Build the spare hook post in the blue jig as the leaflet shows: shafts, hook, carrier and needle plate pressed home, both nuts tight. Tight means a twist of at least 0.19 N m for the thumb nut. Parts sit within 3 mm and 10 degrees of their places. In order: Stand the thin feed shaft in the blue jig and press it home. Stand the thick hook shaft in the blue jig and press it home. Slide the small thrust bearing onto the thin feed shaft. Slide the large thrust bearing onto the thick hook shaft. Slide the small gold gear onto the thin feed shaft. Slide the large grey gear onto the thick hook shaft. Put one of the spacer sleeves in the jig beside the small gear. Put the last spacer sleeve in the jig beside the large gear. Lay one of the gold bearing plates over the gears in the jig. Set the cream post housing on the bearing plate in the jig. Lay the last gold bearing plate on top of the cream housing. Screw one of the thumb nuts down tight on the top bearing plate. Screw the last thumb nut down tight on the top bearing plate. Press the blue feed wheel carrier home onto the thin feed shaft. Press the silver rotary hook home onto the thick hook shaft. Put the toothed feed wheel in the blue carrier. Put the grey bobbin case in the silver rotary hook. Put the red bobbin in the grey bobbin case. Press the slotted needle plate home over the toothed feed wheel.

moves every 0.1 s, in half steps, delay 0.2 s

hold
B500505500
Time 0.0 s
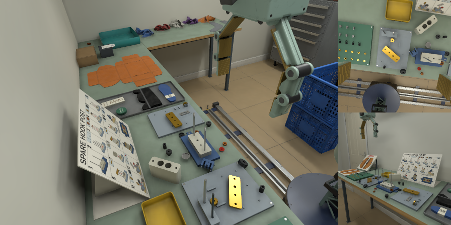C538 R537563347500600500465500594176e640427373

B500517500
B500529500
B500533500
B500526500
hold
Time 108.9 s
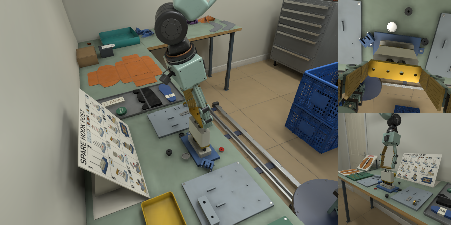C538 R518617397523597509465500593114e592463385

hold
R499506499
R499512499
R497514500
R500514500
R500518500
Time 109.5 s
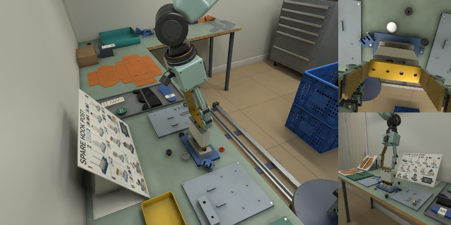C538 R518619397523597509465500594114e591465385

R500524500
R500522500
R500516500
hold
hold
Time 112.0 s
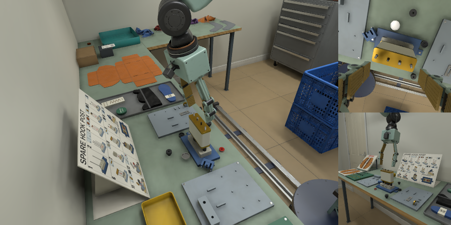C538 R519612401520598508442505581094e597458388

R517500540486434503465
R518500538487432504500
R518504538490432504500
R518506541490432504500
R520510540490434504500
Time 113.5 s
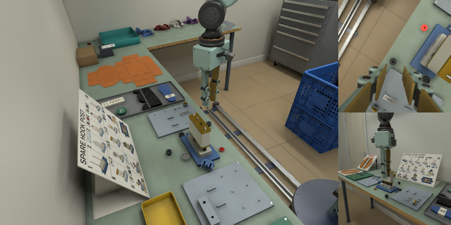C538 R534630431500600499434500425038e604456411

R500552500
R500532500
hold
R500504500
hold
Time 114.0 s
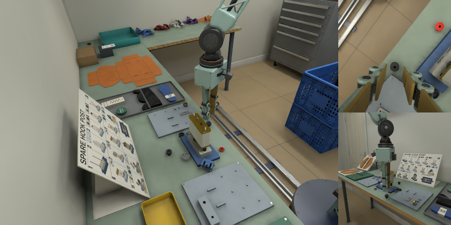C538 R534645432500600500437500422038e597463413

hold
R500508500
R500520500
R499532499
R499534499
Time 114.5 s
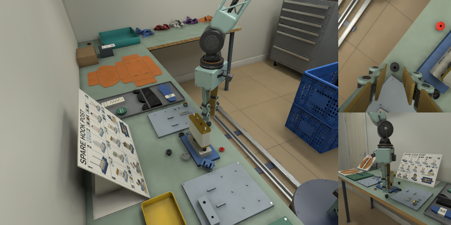C538 R534647432500600500437500422038e596465413

R500532500
R500530500
R500520500
R500512500
hold
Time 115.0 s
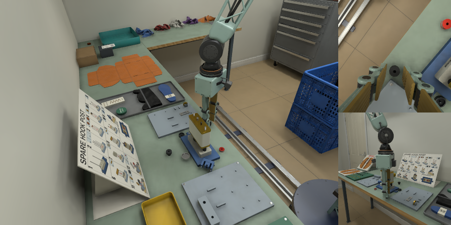C538 R534655431500600500437500422038e591470414

hold
hold
R500500500500500500462
hold
hold
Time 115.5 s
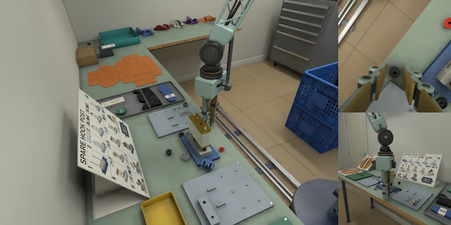C538 R534656431500600500437500422036e591470414

hold
hold
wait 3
R499486499
R496470496
R490446487500496500500
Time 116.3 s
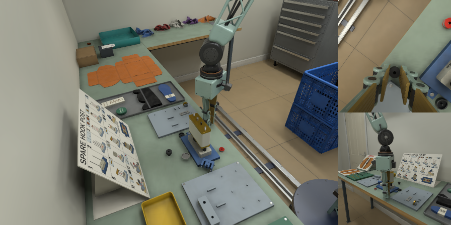C538 R534656431500600500437500422023e592469414

R482426479500492500500
R476410470501490499500
R472404466499490499500
R470402462499488499500
R469402463499488499500
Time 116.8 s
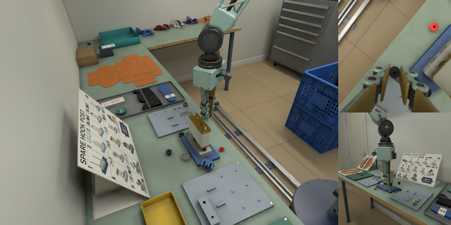C538 R529638426499600501441500419023e600459407

R462410456499486499500
R458424449499484499500
R455448446499484499500
R458470449500484500500
R469494463499488501500
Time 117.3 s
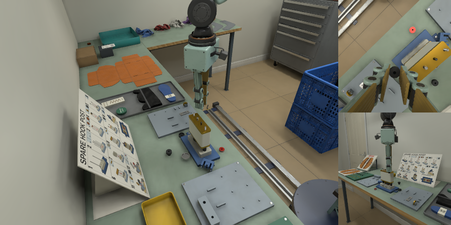C538 R520615415500600500452500412023e606452397

R483506477499492501500
R492506492
hold
R500500500
hold
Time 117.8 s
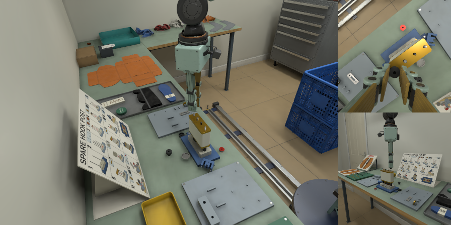C538 R514614408500600500459501409023e604453394

hold
hold
R499506499
R499512499
R500518500
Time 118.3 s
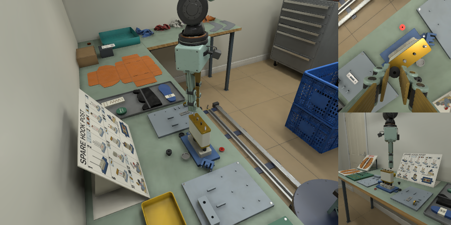C538 R514614408500600500459500409023e603453394

R500516500
R500514500
R500514500
hold
hold
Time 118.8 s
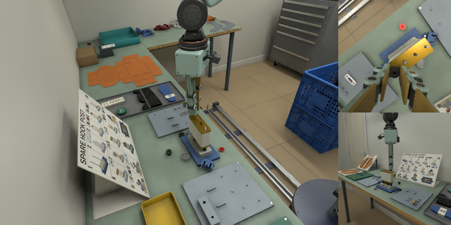C538 R514618408500600500459500409023e601455395

hold
hold
R500502500500534500500
R500502500500568500500
R500502500500584500500
R500502500500584500500
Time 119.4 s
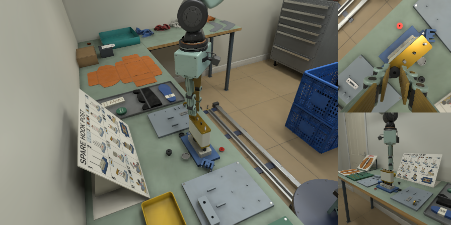C538 R514618408500600500439500421022e601455395

R500502500500584500500
R500502500500584500500
R500502500500584500500
R500502500500584500500
R500502500499584501500
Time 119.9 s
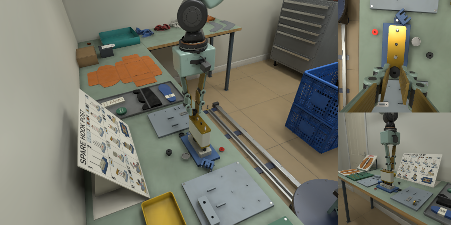C538 R514618408500600500401500487022e601455395

R500502500499584501500
R500502500500584500500
R500502500500584500500
R500502500500584500500
R500502500500584500500
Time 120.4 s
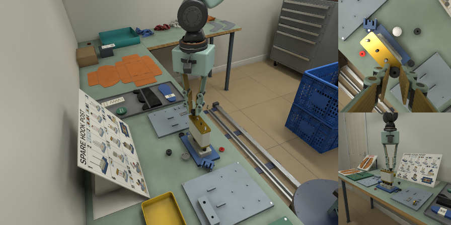C538 R514618408500600500420500560022e601455395

R500502500500582500500
R500502500500582500500
R500502500500584500500
R500502500499584501500
R500502500499584501500
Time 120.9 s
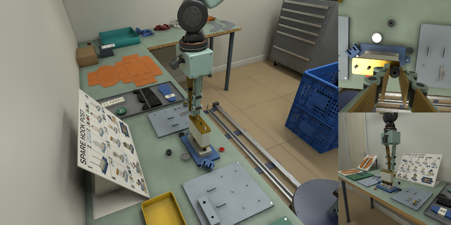C538 R514618408500600500484500599022e601455395

R500502500500584500500
R500502500499582499500
R500502500500582500500
R500504500500584500500
R500504500500584500500
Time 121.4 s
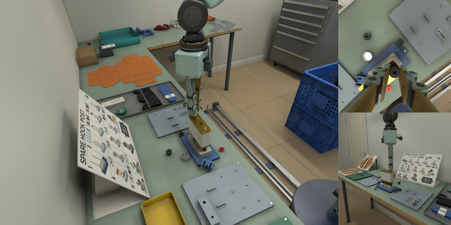C538 R514618408500600500557500582022e601455395

R500504500499584501500
R500504500500584500500
R500504500500584500500
R500504500500584500500
R500504500499584501500
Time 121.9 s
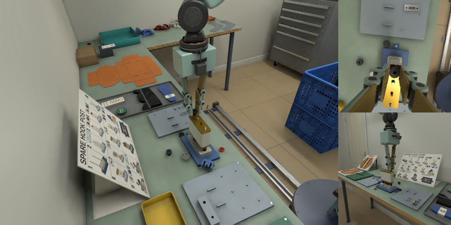C538 R514618408500600501598500518022e601455394

R500504500499584501500
R500504500499584501500
R500504500500582500500
R500504500500582500500
R500504500500584500500
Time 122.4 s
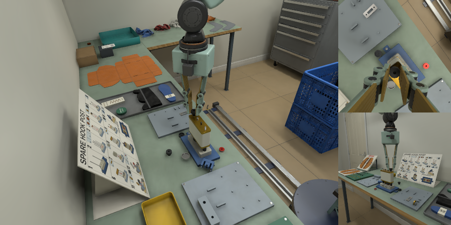C538 R514619408500600500583500445022e601455395

R500504500499584501500
R500504500500584500500
R500504500500584500500
R500504500500566500500
R500504500499532501500
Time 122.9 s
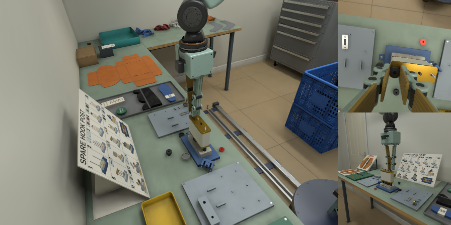C538 R514619408500600500521500402022e601455395

hold
R500504500500500500500
hold
hold
R500504500500498500510
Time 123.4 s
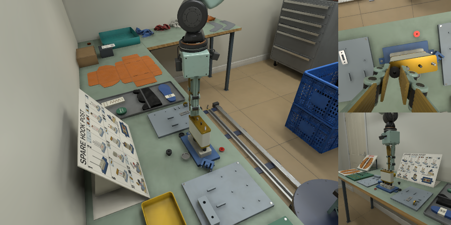C538 R514619408500600500506500400022e601455395

R500504500500498500509
hold
hold
R500498500500482500500
R500496500500450500500
R500496500500426500500
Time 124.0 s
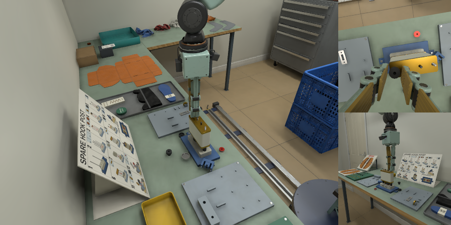C538 R514619408500600500508500400031e601456395

R500498500500418500500
R500500500500418500500
R500500500500418500500
R500500500500418500500
R500500500500418500500
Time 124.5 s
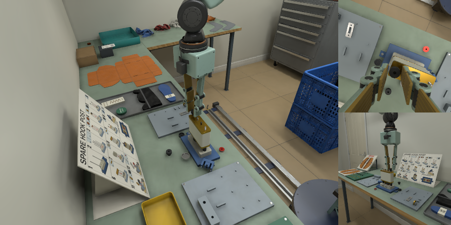C538 R514619408500600500569500427031e601455395

R500500500500418500500
R500500500500420500500
R500500500500420500500
R500500500500418500500
R500500500500418500500
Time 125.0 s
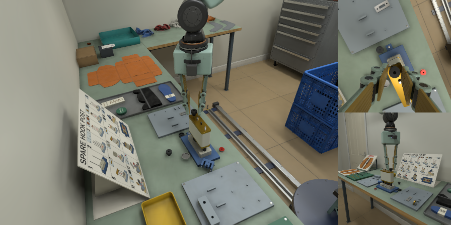C538 R514619408500600500600500494031e601455395

R500500500500418500500
R500500500500418500500
R500500500500418500500
R500500500500420500500
R500500500500420500500
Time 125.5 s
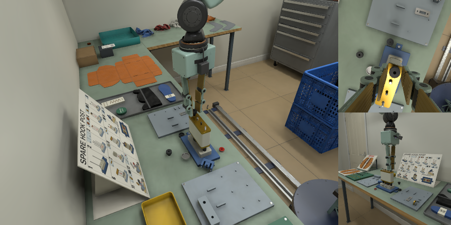C538 R514618408500600500576500565031e601455395

R500500500500418500500
R500500500500418500500
R500500500500418500500
R500500500501418501500
R500500500501420501500
